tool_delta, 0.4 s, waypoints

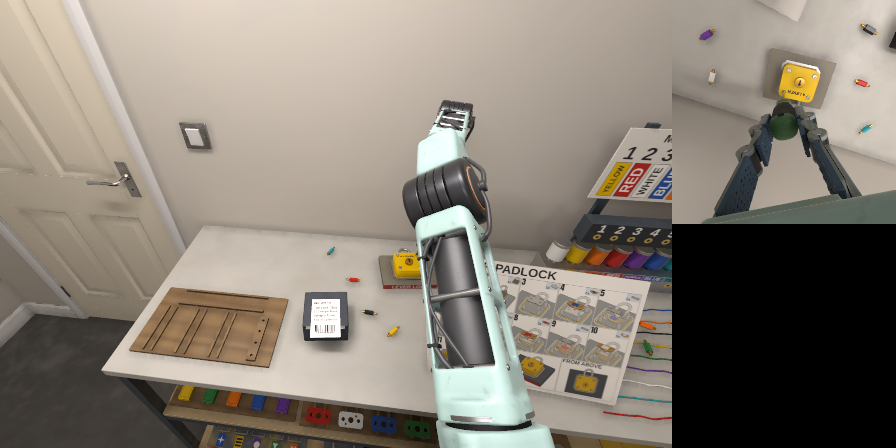R 264 526 695, 0 100 7, -88 4 -47, 31. Base. Camera 774, 0 63 77, 100 0 0

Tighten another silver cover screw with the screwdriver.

R499499478500500482469 B500500500
